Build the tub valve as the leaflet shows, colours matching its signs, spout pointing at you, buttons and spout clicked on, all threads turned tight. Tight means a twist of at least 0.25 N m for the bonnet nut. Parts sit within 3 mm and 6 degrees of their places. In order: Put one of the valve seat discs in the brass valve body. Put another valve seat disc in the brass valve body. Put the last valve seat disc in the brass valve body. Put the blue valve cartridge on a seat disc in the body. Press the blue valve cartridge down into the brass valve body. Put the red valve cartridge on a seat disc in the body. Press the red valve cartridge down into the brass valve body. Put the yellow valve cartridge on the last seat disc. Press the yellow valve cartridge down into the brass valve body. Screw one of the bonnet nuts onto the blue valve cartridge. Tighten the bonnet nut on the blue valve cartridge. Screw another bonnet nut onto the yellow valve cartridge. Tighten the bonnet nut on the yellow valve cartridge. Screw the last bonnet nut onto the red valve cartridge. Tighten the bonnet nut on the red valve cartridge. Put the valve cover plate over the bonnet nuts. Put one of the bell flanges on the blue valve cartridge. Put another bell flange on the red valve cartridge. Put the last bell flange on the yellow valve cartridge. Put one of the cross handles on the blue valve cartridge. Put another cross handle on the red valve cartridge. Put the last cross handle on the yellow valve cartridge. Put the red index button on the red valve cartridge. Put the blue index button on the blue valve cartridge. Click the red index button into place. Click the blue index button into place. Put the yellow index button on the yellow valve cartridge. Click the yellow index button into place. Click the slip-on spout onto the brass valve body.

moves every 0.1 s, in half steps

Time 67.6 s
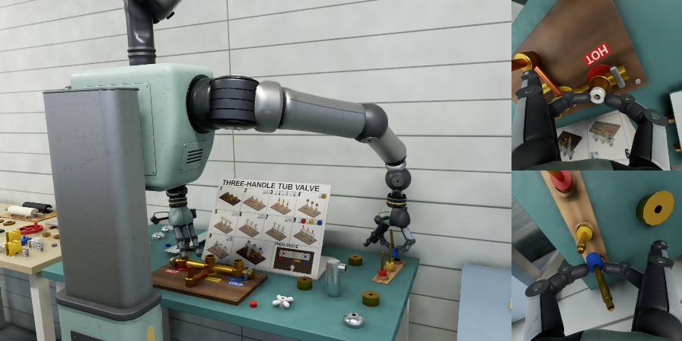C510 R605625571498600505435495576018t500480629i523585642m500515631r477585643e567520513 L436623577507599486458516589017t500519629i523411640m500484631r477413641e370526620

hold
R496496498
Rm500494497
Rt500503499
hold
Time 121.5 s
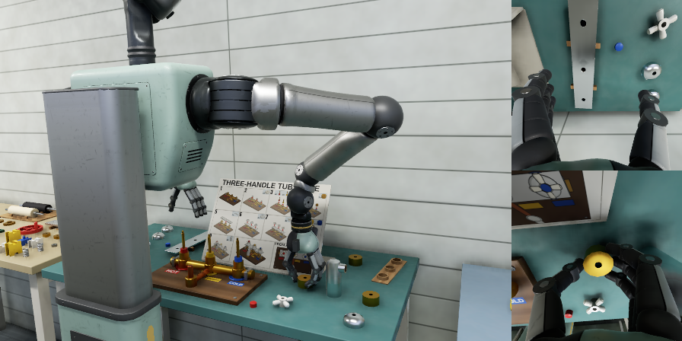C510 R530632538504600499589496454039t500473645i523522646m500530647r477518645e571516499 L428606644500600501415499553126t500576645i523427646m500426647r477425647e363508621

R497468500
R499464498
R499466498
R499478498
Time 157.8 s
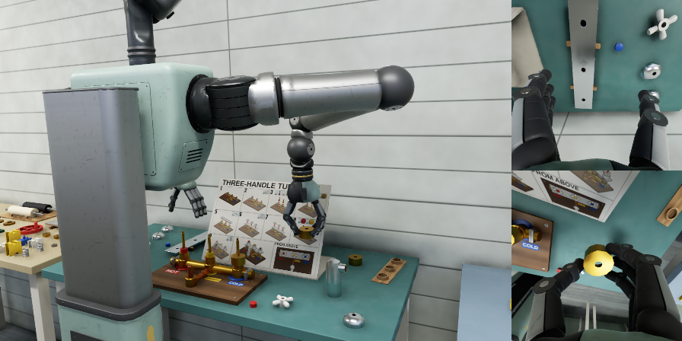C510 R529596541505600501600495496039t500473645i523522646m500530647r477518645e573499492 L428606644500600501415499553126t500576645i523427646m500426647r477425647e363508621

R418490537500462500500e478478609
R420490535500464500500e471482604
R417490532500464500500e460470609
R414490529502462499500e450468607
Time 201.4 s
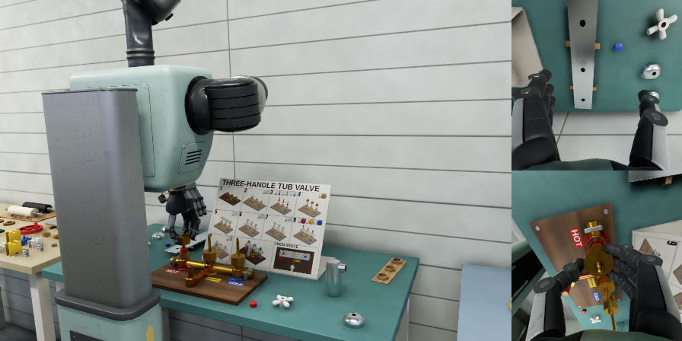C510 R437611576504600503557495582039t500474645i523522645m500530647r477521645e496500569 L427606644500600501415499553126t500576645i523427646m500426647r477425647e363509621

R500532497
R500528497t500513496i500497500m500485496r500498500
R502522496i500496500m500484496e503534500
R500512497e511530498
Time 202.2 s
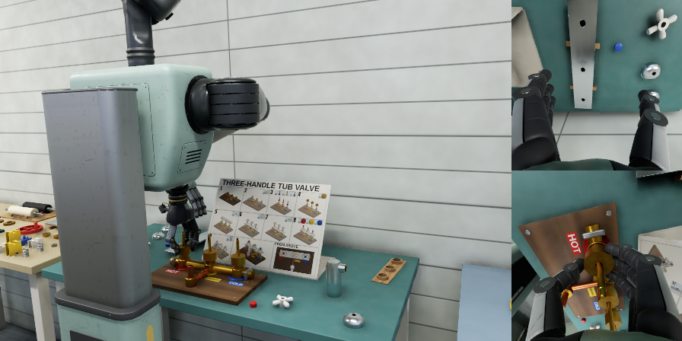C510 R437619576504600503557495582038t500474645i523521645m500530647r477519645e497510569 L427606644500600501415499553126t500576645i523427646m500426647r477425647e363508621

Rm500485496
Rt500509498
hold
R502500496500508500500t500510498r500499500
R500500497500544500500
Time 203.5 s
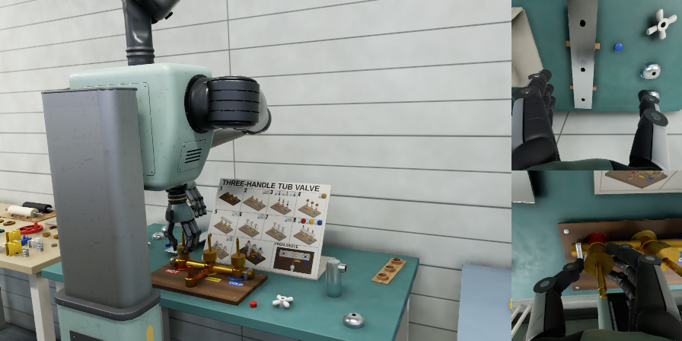C510 R436619577505600498587495451038t500474645i523521646m500530647r477520645e498517568 L427606644500600501415499553126t500576645i523427646m500426647r477425647e363508621

R504500502500604500500m500485496e507500499
R505500503500604500500t500509497m500488497
R507500502502602499500t500508498i500499499r500501500e515514495
R508500501502604499500m500488497e511502498
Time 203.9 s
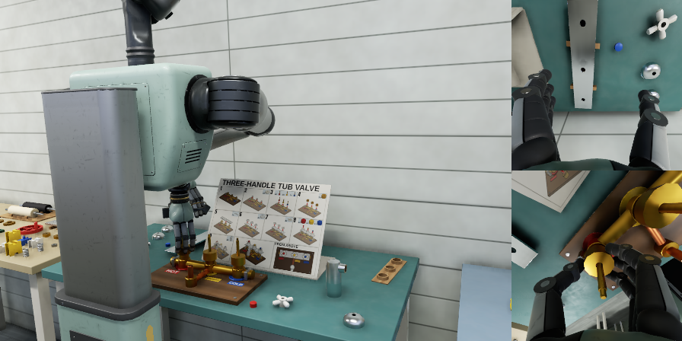C510 R437619578502600496528496404038t500474645i523521646m500531647r477520645e501519567 L427606644500600501415499553126t500576645i523427646m500426647r477425647e363508621

R508500501502606499500t500507498m500486497
R507500499500604500500t500508498m500485497r500499500e516500497
R509500498500604500500t500509497i500497499m500484496r500498499
R509500498500604500500t500510497r500497499e515508495
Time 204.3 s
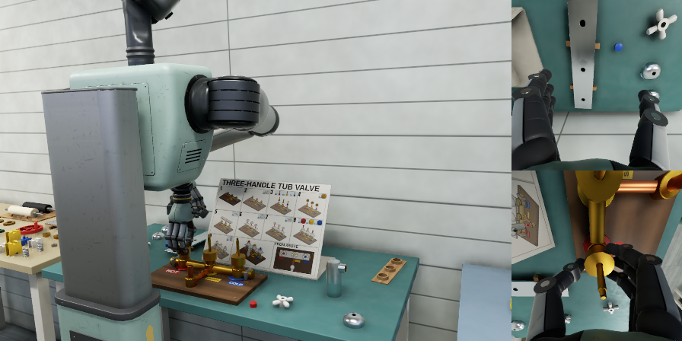C510 R437619578499600497452497413038t500475645i523522645m500531647r477520645e504520566 L427606644500600501415499553126t500576645i523427646m500426647r477425647e363508621

R507500496500604500500e513502497
R507500496502602499500m500483496e510508496
R507498496502602499500e509500498
R506498495500604500500e506502498
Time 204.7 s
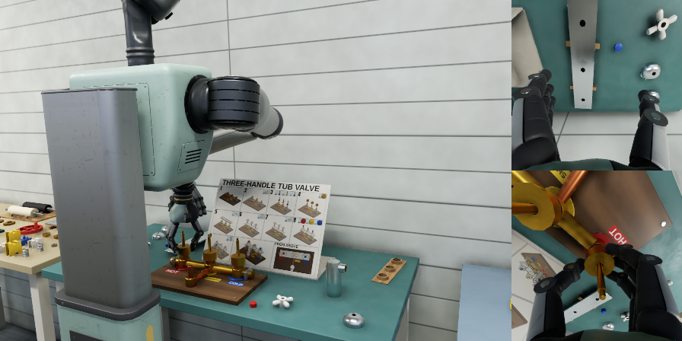C510 R438619577497600499404497471038t500475645i523522645m500531647r477520645e506521566 L427606644500600501415499553126t500576645i523427646m500426647r477425647e363508621

R506500495500606500500e503494500
R506500495500606500500e500500500
R503498495500604497500e497492503
R503498495500602497500e491500502
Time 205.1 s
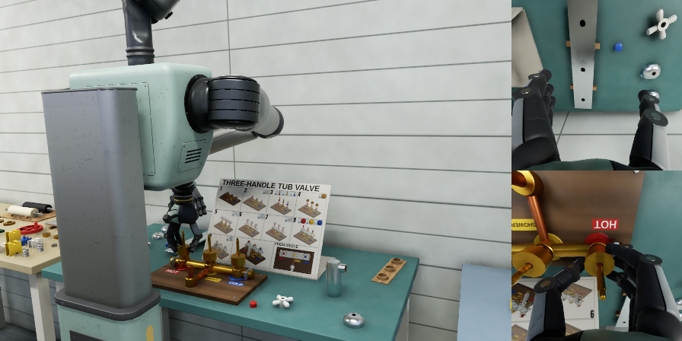C510 R438619577498600502412497547038t500475645i523521645m500531647r477520645e506520566 L427606644500600501415499553126t500576645i523427646m500426647r477425647e363508621

R503500495502604499500t500508498i500498500m500487497r500499500e490494504
R503500495502606499500t500503499i500499500m500496499e494496502
R502500496500588500500t500499500i500501500m500501500r500501500
R504500499500518500500
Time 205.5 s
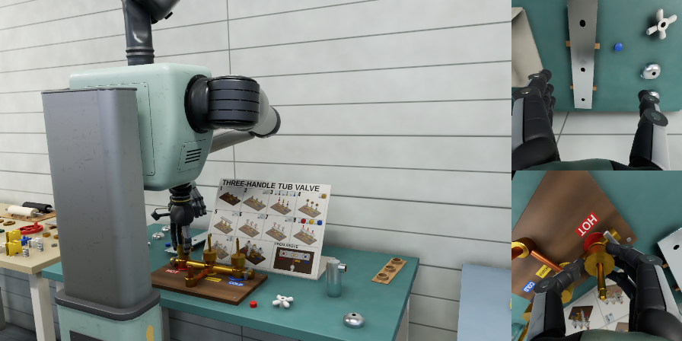C510 R437619576500600504466496594040t500474645i523522645m500532647r477520645e505521566 L427606644500600501415499553126t500576645i523427646m500426647r477425647e363508621

R507500499500440500500t500499500i500501500r500501500
R506500500500404500500t500499500i500501500m500501500r500502500e500466506
R503498500500396500500t500497500i500502500m500503500r500504500
R502498499500394500500t500493500i500507500m500506500r500510501
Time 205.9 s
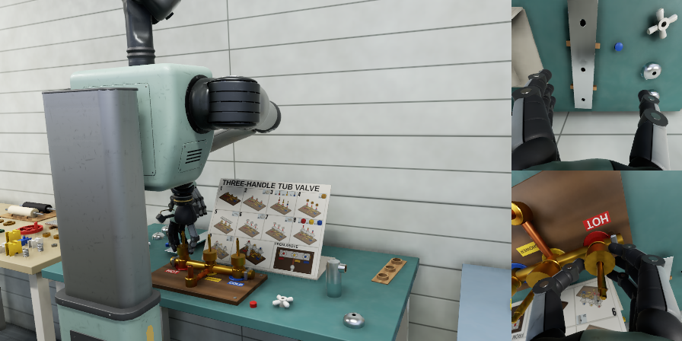C510 R438620577498600503421497561044t500473645i523526646m500534647r477522645e505515567 L428606644500600501415499553126t500576645i523427646m500426647r477425647e363508621

R502498499500394500500t500490500i500511500m500508500r500513501
R501498502500396500500i500509501m500506500r500511501e484462506
R500498503498396501500m500502499
R497498503498398501500m500499499e493492501 Le504504502
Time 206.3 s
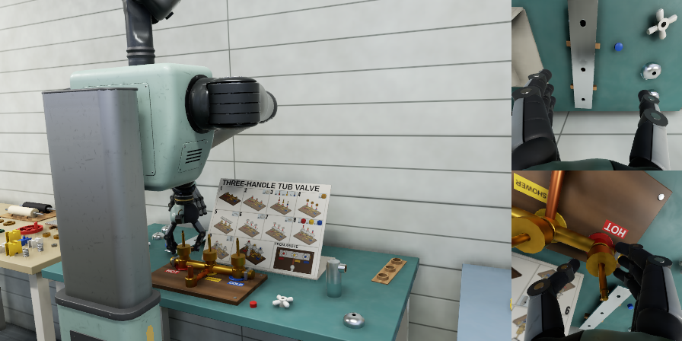C510 R439620577498600500401498488059t500464645i523536647m500541647r477534646e502508568 L427606644500600501415499553126t500576645i523427646m500426647r477425647e363508621

R496498501500396500500m500498500e499512498
R497498500501396502500m500497500r500501500e491506502
R499500498501396502500m500497500e491508502
R499500498500396500500m500497500e489504502
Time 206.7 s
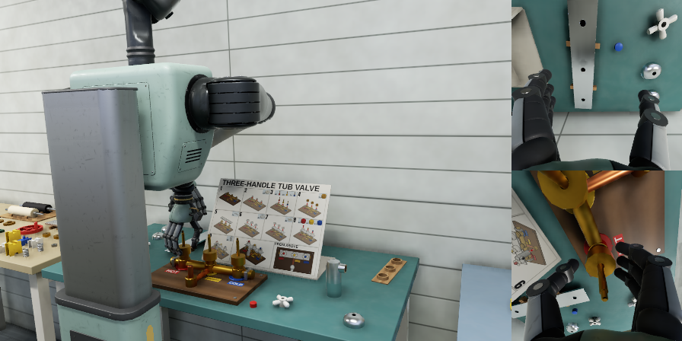C510 R438620578499600497438497422057t500463645i523536647m500538646r477535646e501510568 L427606644500600501415499553126t500576645i523427646m500426647r477425647e363509621

R497496500500398500500e489508502
R496498498500396500500e490516501
R496500495498396501500
R496498495498396501500e486500502
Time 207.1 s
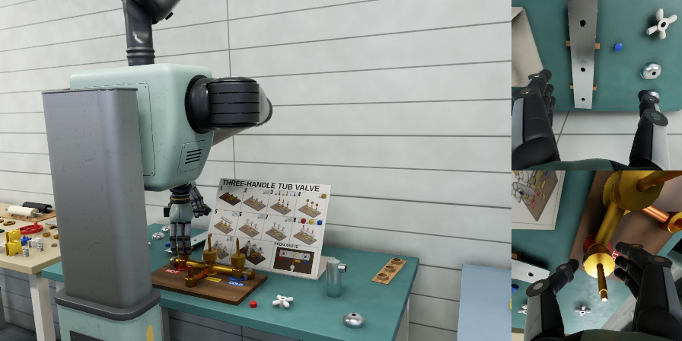C510 R437620578501600495510495401056t500463645i523536647m500536646r477535646e498510569 L427606644500600501415499553126t500576645i523427646m500426647r477425647e363509621

R496498495500398500500e487502501
R498498494501396502500e489508502
R499500493501398502500e493500501
R499500493500398500500e493506501
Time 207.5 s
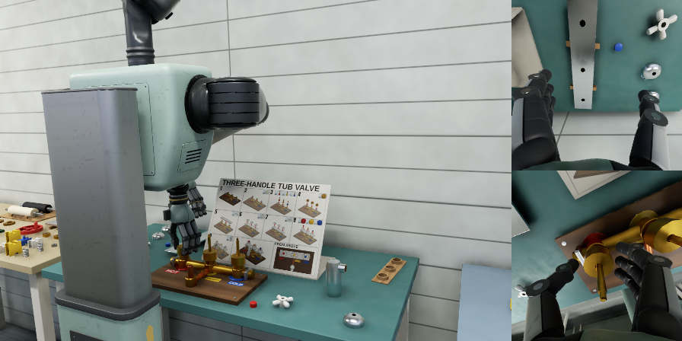C510 R436620577504600497577495436056t500463645i523536647m500536646r477535646e496511569 L427606644500600501415499553126t500576645i523427646m500426647r477425647e363509621

R500498494500398500500
R501498492500398500500e497502500
R502498493500396500500t500502500i500498500m500498500r500498500e502502499
R502500493498396501500t500505500i500494500m500495500r500495500e504504499
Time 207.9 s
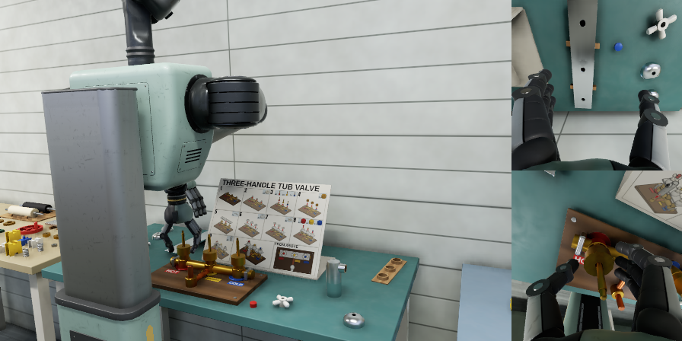C510 R436619577506600500600494507055t500463645i523536647m500536646r477535646e495511569 L427606644500600501415499553126t500576645i523427646m500426647r477425647e363508621

R503500495498396501500t500508500i500491500m500492500r500492500e503498500
R505498496500398500500t500511500i500489500m500489500r500490500e514502498
R505496496501396502500t500505500i500498500m500498500r500498500
R502498493500398503500t500515496i500494498m500493498r500494498
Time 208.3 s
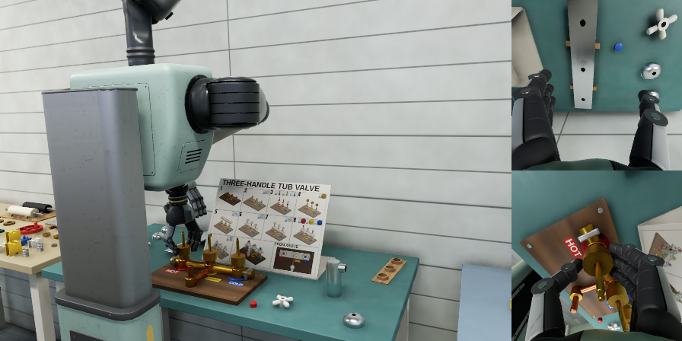C510 R437620576505600503566495575041t500471645i523527647m500530647r477527646e496510569 L427606644500600501415499553126t500576645i523427646m500426647r477425647e363509621

R502498496500406500500t500526489i500488496m500485496r500488496
R502498496500442500500t500531485i500484495m500480494r500484495
R502498499500478500500t500523490i500490497m500481495r500492498
Rt500521492i500488497m500477495r500496500
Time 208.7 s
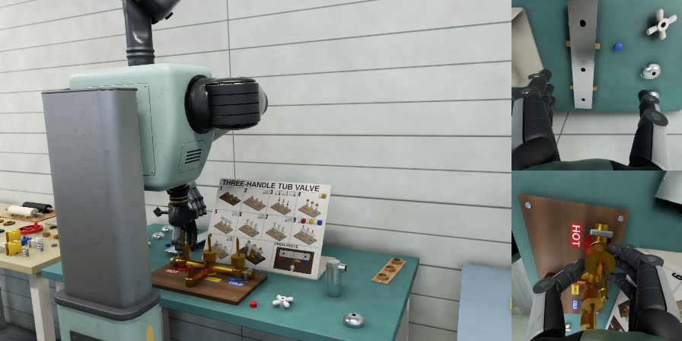C510 R438620576503600504525495597038t500476643i523524645m500532647r477516643e495506569 L427606644500600501415499553126t500576645i523427646m500426647r477425647e363509621

Rt500522492i500487497
R500498500500510500500t500523491m500476494
R499498498500548500500t500522492i500488497m500478494
R497498500500588500500t500520493i500490497m500480495r500499500
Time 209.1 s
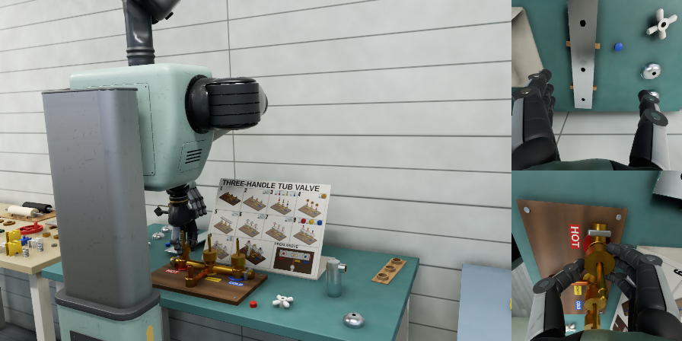C510 R437620576504600504539495592038t500475644i523523646m500531647r477515644e495507569 L427606644500600501415499553126t500576645i523427646m500426647r477425647e363509621

R496498501500606500500t500519493i500491497r500501500
R497498503500610500500t500518494i500492498m500481495
R498498504500612500500t500517495m500482496r500502501
R501498504502614499500t500516495i500493499
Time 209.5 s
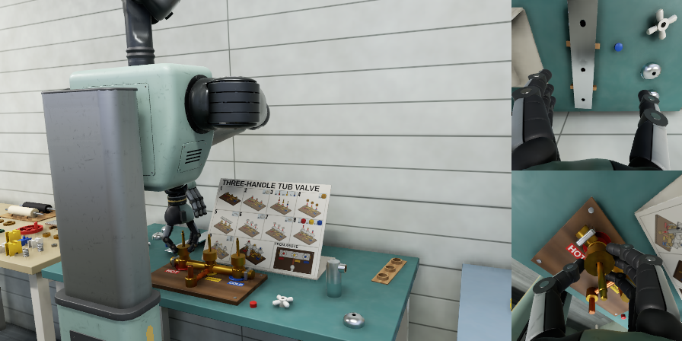C510 R436620576505600500593495536038t500475644i523523646m500531647r477516644e497515568 L427606644500600501415499553126t500576645i523427646m500426647r477425647e363509621

R501498504502610499500m500483496e505524496
R502500506502612499500t500516495i500494498e506508498
R505500506502610499500t500515495i500495498m500484496
R507498505502610499500t500514496e507502499
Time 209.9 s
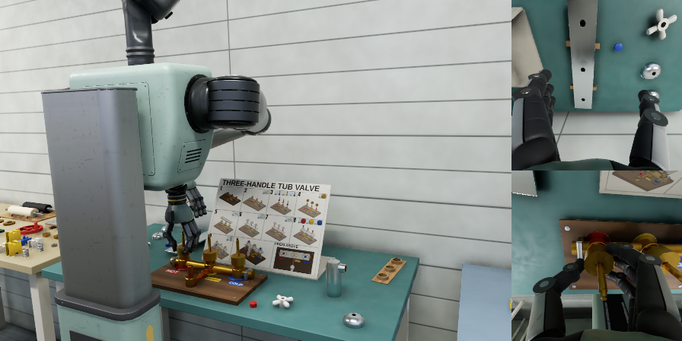C510 R436620577505600498590495457038t500474644i523522646m500530647r477517645e498519568 L427606644500600501415499553126t500576645i523427646m500426647r477425647e363509621

R507498505502612499500t500513496m500485497e511500498
R508500503502612499500e510496499
R510498502502610499500e517508496
R511498501500610497500e516500497
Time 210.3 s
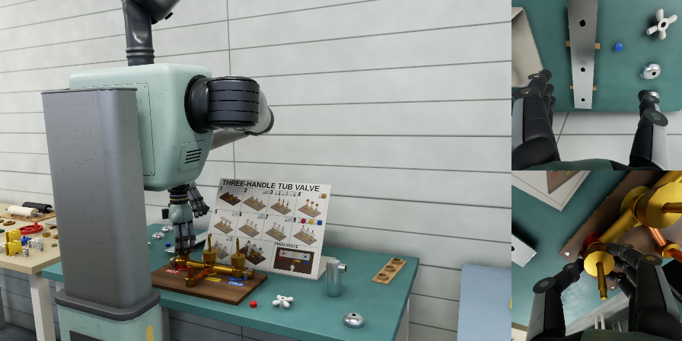C510 R436620578502600496529496404039t500474644i523523646m500531647r477518645e500519567 L427606644500600501415499553126t500576645i523427646m500426647r477425647e363509621

R511500501499612498500i500496499e517506496
R513498499502612499500e517506496
R510498496502610499500t500512497m500484496r500499499e517504496
R510500496500610500500t500511497r500498499e517504496
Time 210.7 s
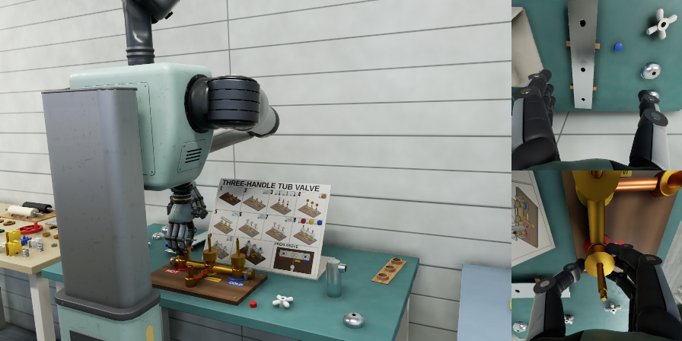C510 R437620578499600497449497414038t500475644i523522646m500531647r477519645e504520566 L427606644500600501415499553126t500576645i523427646m500426647r477425647e363509621

R509500495500608500500e513502497
R508498493500608497500e512510495
R506498495499610498500t500509497i500497499m500484496e504502499
R506500495500610500500e507496499
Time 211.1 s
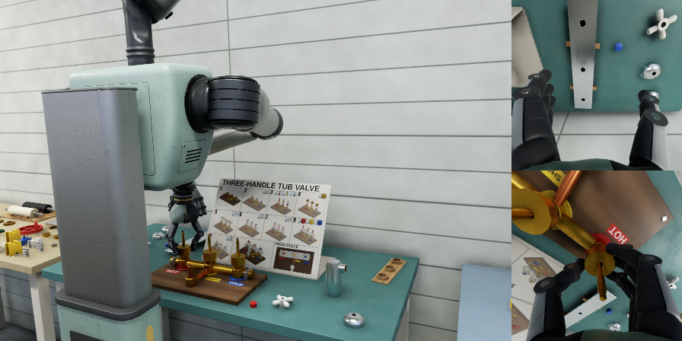C510 R438620577497600499402497478038t500475644i523522646m500531647r477519645e506521566 L427606644500600501415499553126t500576645i523427646m500426647r477425647e363509621

R505500493502610499500e498494501
R505500493502612499500e500500500
R503500495500610500500e494494502
R502498493500612500500t500508498i500498500m500488498e496500501
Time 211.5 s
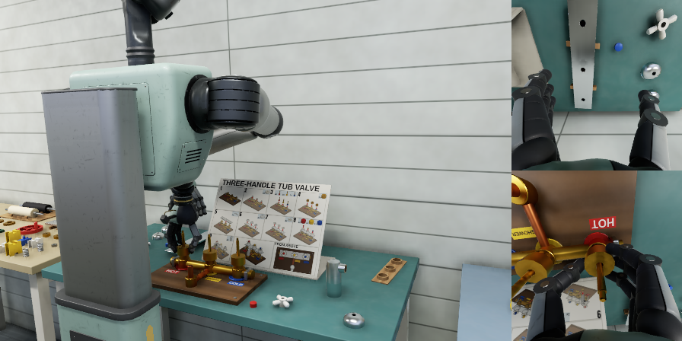C510 R438620577498600503418497557038t500475644i523522646m500531647r477519645e506520566 L427606644500600501415499553126t500576645i523427646m500426647r477425647e363509621

R502498493500610497500t500503500i500499500m500496500r500499500e487498503
R502500496500596497500t500499500i500501500m500501500r500501500
R503500497500520500500e498494501
R506500498501436502500i500501500m500501500r500502500
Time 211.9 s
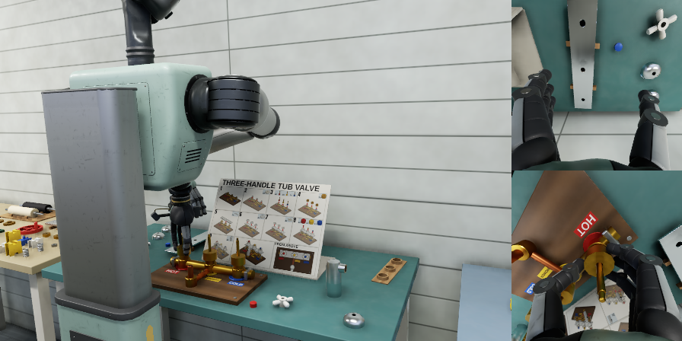C510 R438620576500600504459497591042t500473645i523523646m500532647r477519645e504520566 L427606644500600501415499553126t500576645i523427646m500426647r477425647e363509621

R506498500500398500500t500500499i500501500m500501500r500502500
R503498500498388501500t500497500i500502500m500503500r500504500
R501498502498388501500t500493500i500507500m500506499r500510501
R501498502500390500500t500490500i500512499m500507499r500513501
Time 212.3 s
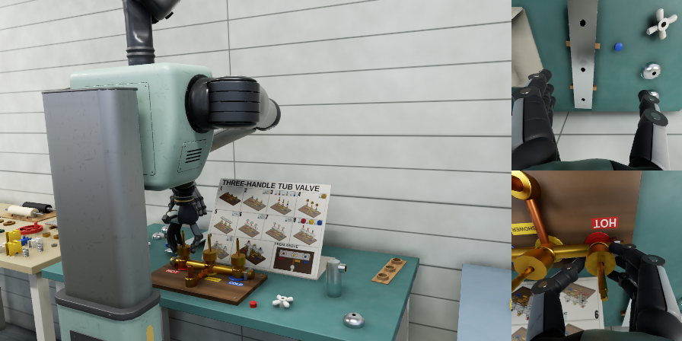C510 R439620577498600501406497535047t500471644i523527646m500536647r477524645e504514567 L427606644500600501415499553126t500576645i523427646m500426647r477425647e363509621

R500498500500390500500i500509500r500512501
R498498501500388500500t500494501m500501500
R498498501500390503500i500501501m500498500r500504501e490494504
R497498500498390501500m500497500e493504501
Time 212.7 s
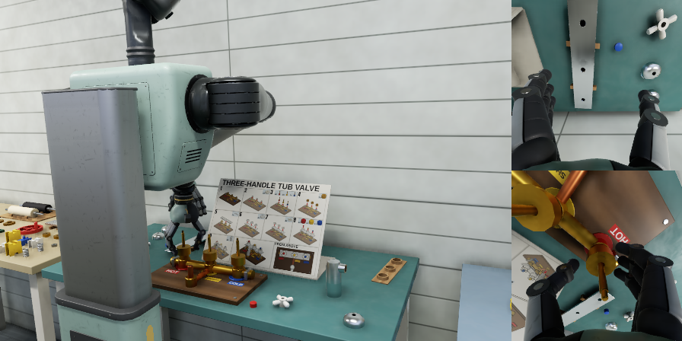C510 R438620578498600498411497455059t500463645i523536646m500540647r477535646e501509568 L427606644500600501415499553126t500576645i523427646m500426647r477425647e363509621

R497500500500388500500m500497500e494512500
R497500500501388502500m500497500e489512502
R497500497500388500500e490510501
R496496498500390500500e486508502
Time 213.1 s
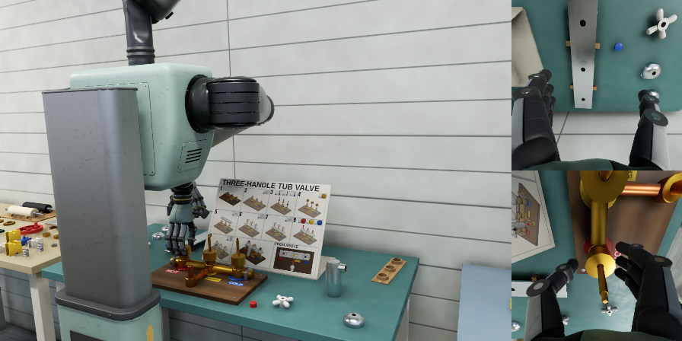C510 R438620578500600496473496404057t500462645i523536647m500537647r477536647e499511568 L427606644500600501415499553126t500576645i523427646m500426647r477425647e363508621

R496498495500390500500e486510502
R496498495498390501500e486500502
R498500494498390501500e486500502
R498500494501390502500e489496502
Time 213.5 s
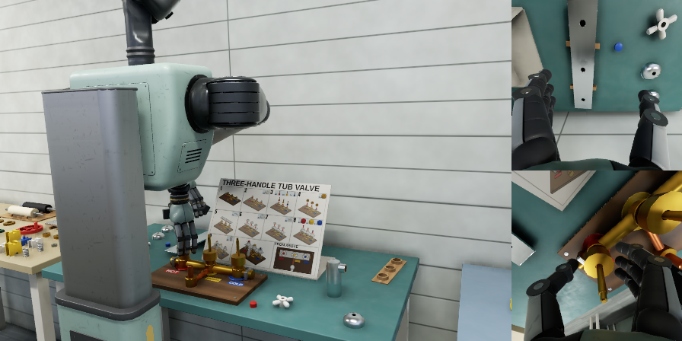C510 R437620578503600496552494415056t500462645i523536647m500536647r477536647e496511569 L427606644500600501415499553126t500576645i523427646m500426647r477425647e363509621

R498498494501390502500e493504501 Le507496502
R499498493500390500500e494502500
R499498493500390500500e497502500
R501500492500388500500t500502500i500498500m500498500r500498500e496498501
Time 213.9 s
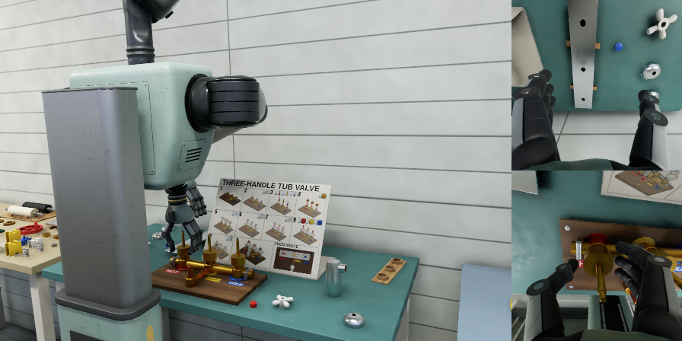C510 R436620577506600499598494481056t500462645i523536647m500536647r477536647e495511569 L427606644500600501415499553126t500576645i523427646m500426647r477425647e363508621

R502498493498390501500t500506500i500494500m500495500r500495500e500500500
R503498495498390501500t500509500i500491500m500491500r500491500e504496499
R506500495501390502500t500511500i500489500m500489500r500489500e507500499
R505500493501388502500t500506498i500497499m500497499r500497499e506488500
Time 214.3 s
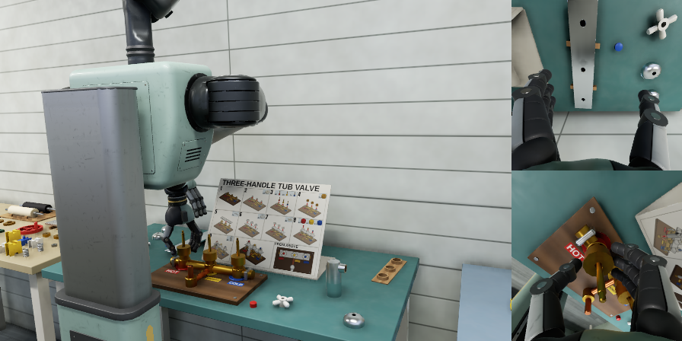C510 R437620576505600502580495559043t500469645i523528647m500530647r477528647e496511569 L427606644500600501415499553126t500576645i523427646m500426647r477425647e363508621

R502498496498390501500t500515495i500494498m500492498r500494498e498476501
R502496496500398500500t500525489i500489496m500485495r500489496
R500496497500436500500t500527488i500487496m500482495r500487496
R500496497500478500500t500522491i500490497r500492498
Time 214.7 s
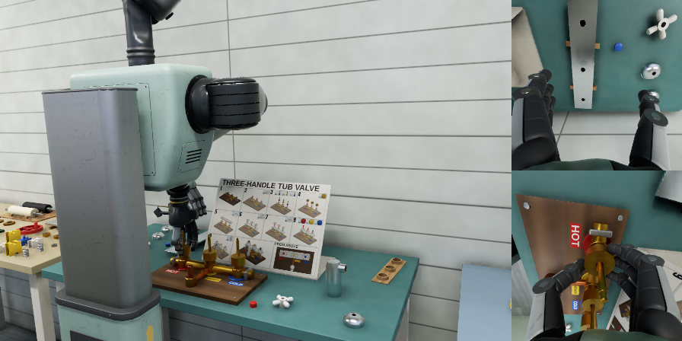C510 R438620576504600504525495597037t500476643i523524645m500531647r477518643e495506569 L427606644500600501415499553126t500576645i523427646m500426647r477425647e363508621

R500496500t500526489i500485496m500475493r500492498
Rt500524490r500496499
R499496498500508500500t500522492i500486497m500477494r500498501
R497496500500546500500t500521493i500488497r500501501
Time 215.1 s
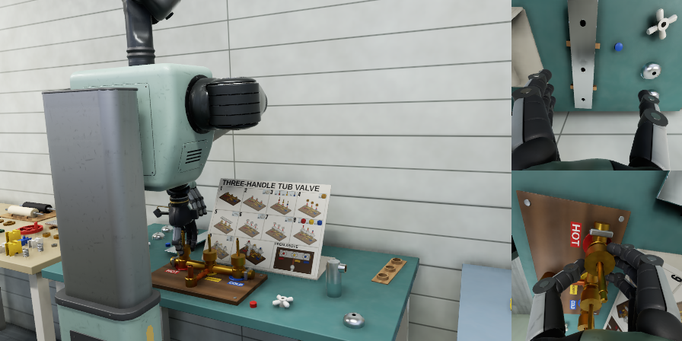C510 R438620576504600504525495597037t500476643i523523645m500531647r477514643e495506569 L427606644500600501415499553126t500576645i523427646m500426647r477425647e363508621

R496496501501588502500t500520493i500489497m500479495r500502501
R496498501501608502500t500519494i500490497m500480495
R497498503500612500500t500517495i500491498m500481496r500502501
R498498504500614500500t500516495i500492498m500482496r500502501
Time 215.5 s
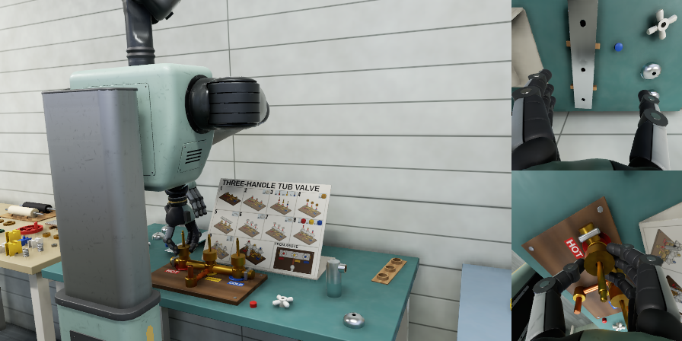C510 R437620576505600502582495557038t500475644i523523646m500530647r477515644e496513569 L427606644500600501415499553126t500576645i523427646m500426647r477425647e363508621

R500498506502612499500t500515495
R500498506502612499500t500514496i500493498m500484496r500502500
R502498506502612499500t500513496i500494498e503514497
R504498507502612499500
